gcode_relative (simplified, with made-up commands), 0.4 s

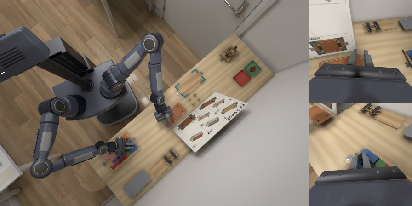R 484 94 32, 38 67 -64, 87 -49 0, 12. L 457 377 114, 75 -2 -67, -3 -100 0, 21. Base. Camera 391 305 1256, -9 5 -100, 45 90 1

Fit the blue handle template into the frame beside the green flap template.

T1 G91 G1 X-0.1 Y-0.9 Z2.7 A0.0 B0.0 C0.0 S0.4
